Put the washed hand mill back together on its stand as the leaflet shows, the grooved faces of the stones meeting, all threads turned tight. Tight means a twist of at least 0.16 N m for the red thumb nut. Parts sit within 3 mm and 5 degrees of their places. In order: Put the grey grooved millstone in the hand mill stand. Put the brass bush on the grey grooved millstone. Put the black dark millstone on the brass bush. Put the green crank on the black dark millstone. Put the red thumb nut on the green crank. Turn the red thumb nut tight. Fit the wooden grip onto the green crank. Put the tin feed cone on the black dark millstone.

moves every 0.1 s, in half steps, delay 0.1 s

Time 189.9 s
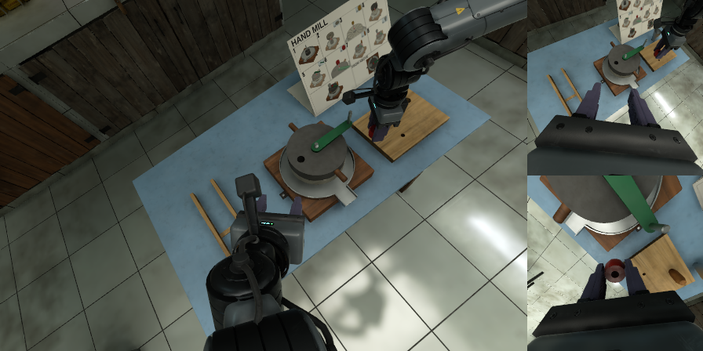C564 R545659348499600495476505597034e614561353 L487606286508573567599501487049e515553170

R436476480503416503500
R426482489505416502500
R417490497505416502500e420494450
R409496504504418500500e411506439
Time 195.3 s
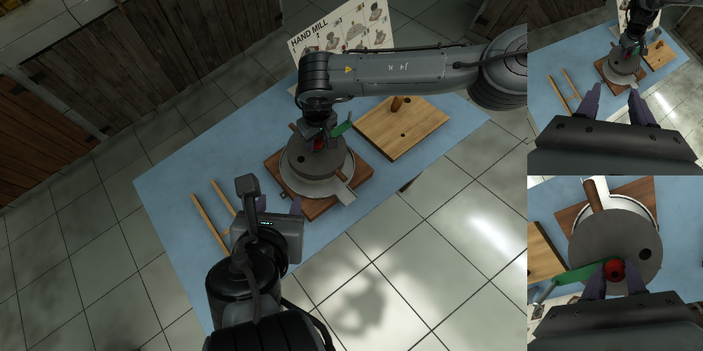C564 R508667349500600500412500453034e574580322 L487606286508573567599501487049e515553170

hold
hold
hold
hold
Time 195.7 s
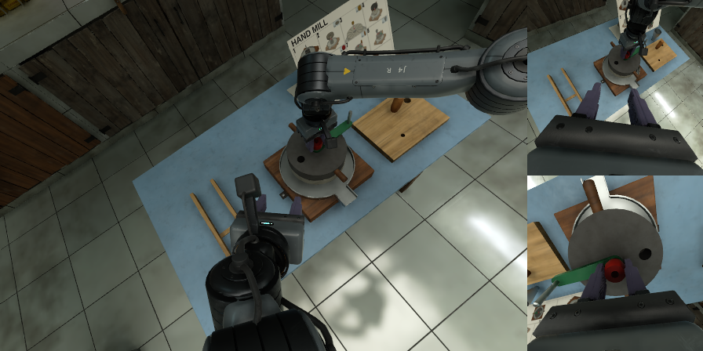C564 R508667349500600500412500453035e574581320 L487606286508573567599501487049e515553170

hold
R500498500500492500500
R500498500500452500500
R500500500500410500500e509476518
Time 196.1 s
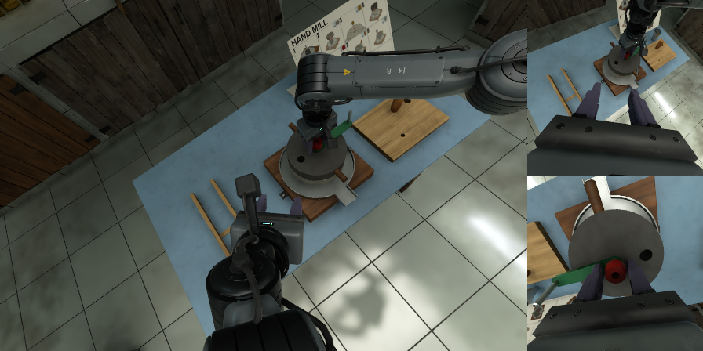C564 R508667349500600500415500447044e574580321 L487606286508573567599501487049e515553170

R500500500500392500500
R500500500500388500500
R498498501500388500500
R500500500500390500500e501492504
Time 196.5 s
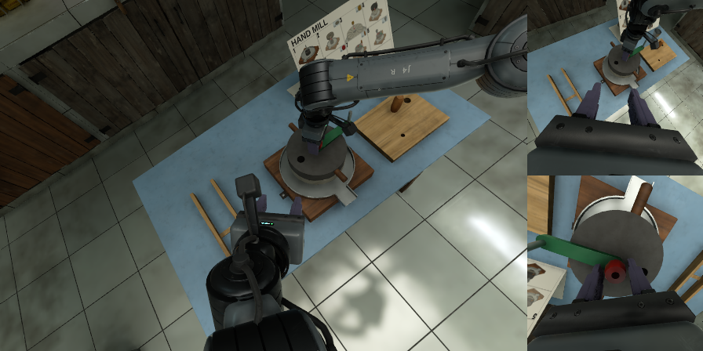C564 R508667349500600500481500402044e575574323 L487606286508573567599501487049e515553170

R500500500498390501500e501502502
R500500500500390500500e501504502
R500500500500390500500
R500500500500388500500e502502499
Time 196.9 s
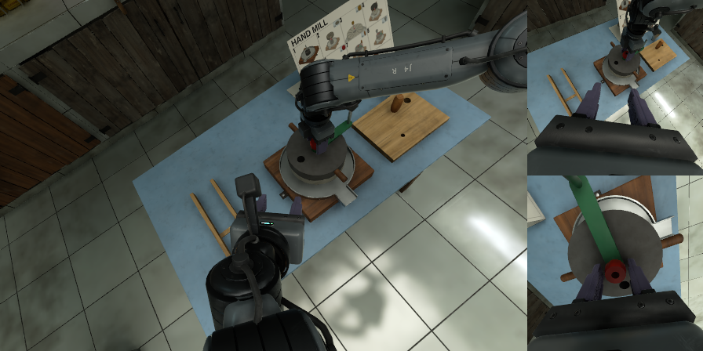C564 R508667349500600500560500420044e576574324 L487606286508573567599501487049e515553170

R500500500500388500500
R500502500500388500500e500502500
R500500500500388500500e501504497
R502500499500388500500e500504500
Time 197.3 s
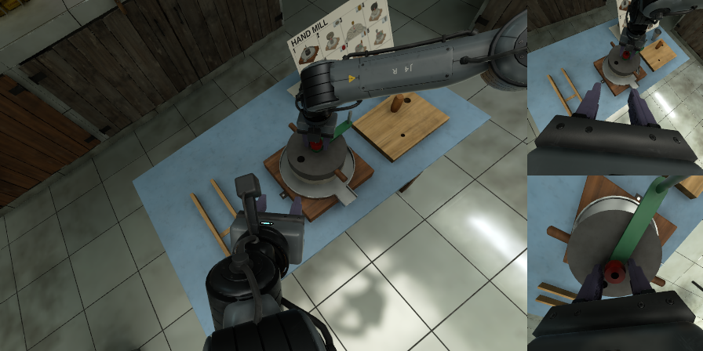C564 R508667349500600500600500503044e576575324 L487606286508573567599501487049e515553170

R500500500500388500500
R498500501500390500500e498496501
R500500500500390500500e501502502
R502500499500388500500e500502504
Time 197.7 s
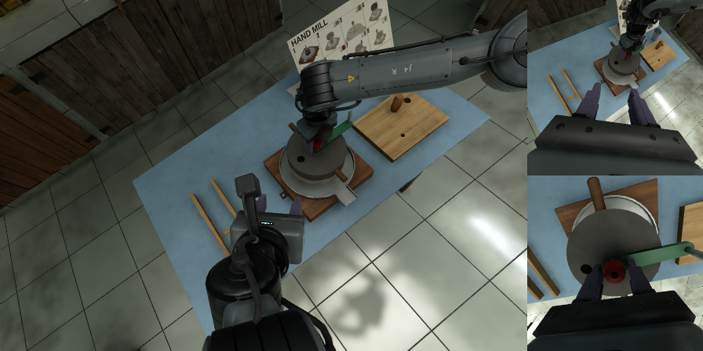C564 R508667349500600500572500570044e576575324 L487606286508573567599501487049e515553170

R500498500500388500500e500500500
R500500500500388500500e500502500
R500500500500388500500
R501500502500390500500e500500500
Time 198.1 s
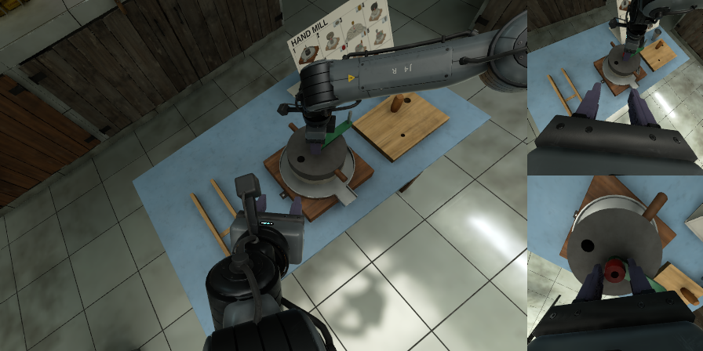C564 R508667349500600500495500600044e576574324 L487606286508573567599501487049e515553170

R500500500500388500500
R500502500500396500460e502504499
R500500500500436500460
R500500500500478500460
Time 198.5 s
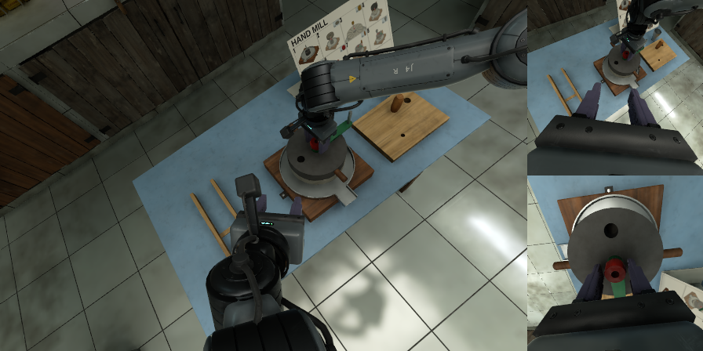C564 R508667349500600500427500568044e576574324 L487606286508573567599501487049e515553170

R500500500500496500460
hold
hold
R500500500500508500500
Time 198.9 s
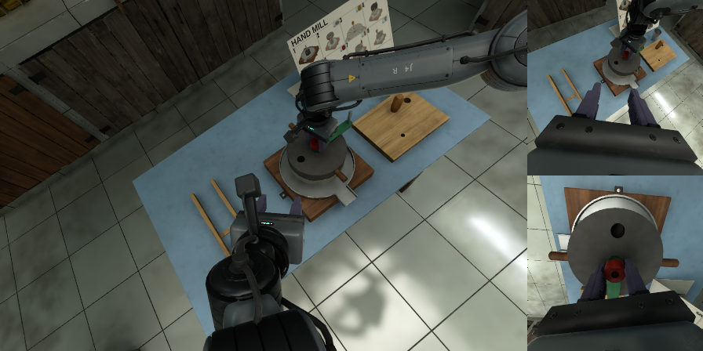C564 R508667349500600500424500565035e576574324 L487606286508573567599501487049e515553170

R500500500500548500500
R500500500500590500500
R500500500500608500500
R500500500500610500500
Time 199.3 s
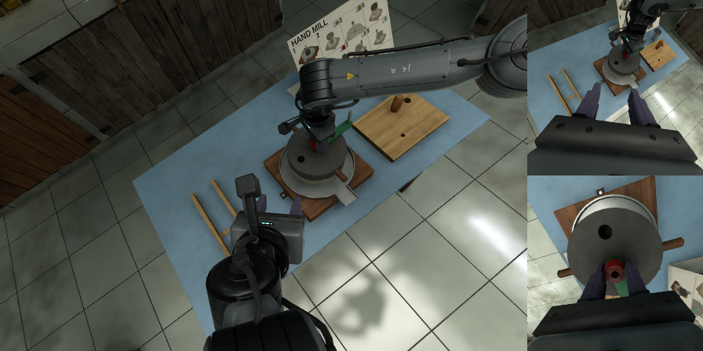C564 R508667349500600500470500595035e575578323 L487606286508573567599501487049e515553170

R500500500500612500500e496510495
R500500500500612500500
R500500500500610500500e499502498
R500500500500610500500e501496502
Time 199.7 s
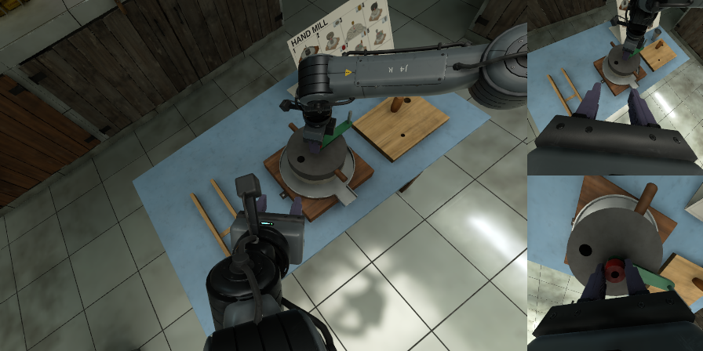C564 R508667349500600500551500586035e574580322 L487606286508573567599501487049e515553170

R501500502500612500500e501498502
R501500502500612500500e500502500
R501500502500612500500e500502500
R501500502500612500500e501498502
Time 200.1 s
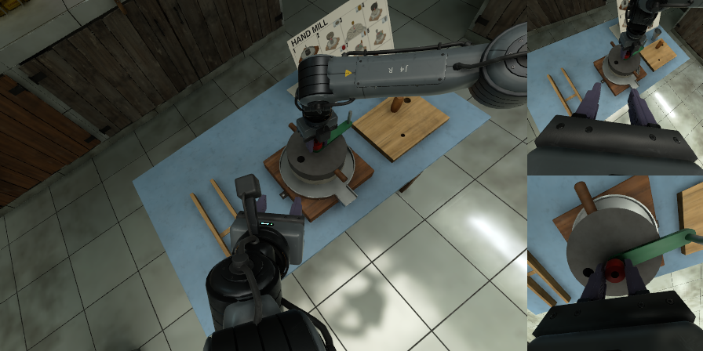C564 R508667349500600500598500518035e574580322 L487606286508573567599501487049e515553170

R501500502500612500500e501498502
R501500502502612499500e499498498
R501500502502612499500e500496500
R501500502500612500500
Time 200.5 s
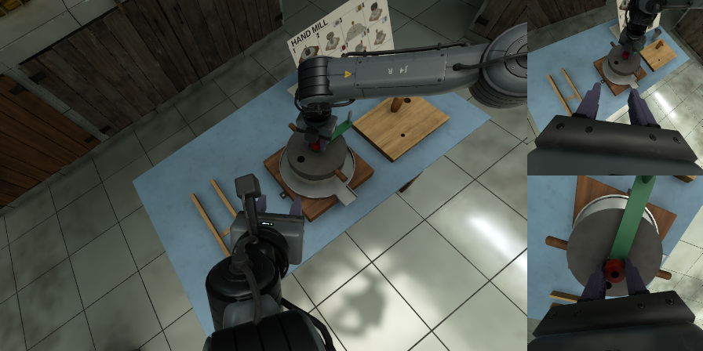C564 R508667349500600500579500439035e574579322 L487606286508573567599501487049e515553170

R503500501500612500500e500506500
R503500501500612500500e502498506
R503500501500612500500e501498504
R503500501500610500500e501498504
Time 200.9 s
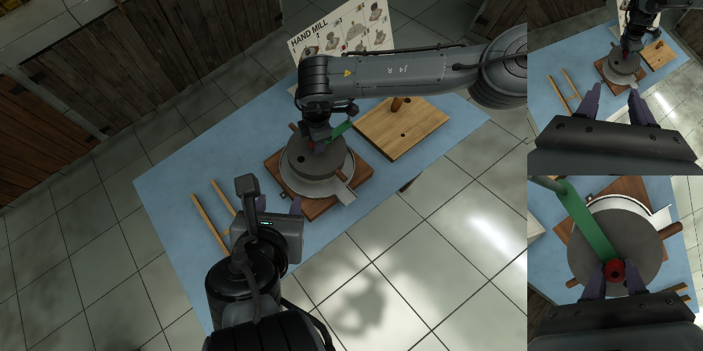C564 R508667349500600500506500400034e574580322 L487606286508573567599501487049e515553170

R503500501500610500500e500498504
R503500501500612500500e501500502
R503500501500612500500e501500502
R502500499500604500500e500504500
